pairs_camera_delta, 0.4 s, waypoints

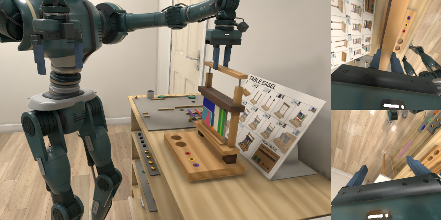R -281 -117 701, -4 94 33, 50 -27 82, 110. L 192 -154 902, -3 94 33, -96 6 -26, 27. Base. Camera 483, 4 -94 -33

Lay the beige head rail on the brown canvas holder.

L: position x=+3 y=+6 z=+4 rotation rx=+0.0 ry=-0.3 rz=+1.0 grip=-27 | base forward=+0 left=+0 turn_left=+0.0
